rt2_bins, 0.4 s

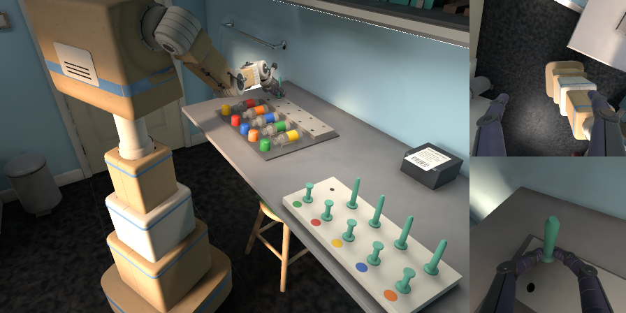R 653 -210 42, 71 -2 -71, -2 -100 0, 13, tips 0 -14 147, 0 16 147. L 272 216 200, 0 0 -100, 0 -100 0, 126, tips 0 75 146, 0 -74 147. Base. Camera -563 -919 671, 64 52 -57, 61 -79 -4

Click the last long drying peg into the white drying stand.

0 128 128 140 128 128 128 255 128 134 125 128 119 124 128 128 128 128 128 128 0 128 128 128 128 128 128 128 128 128
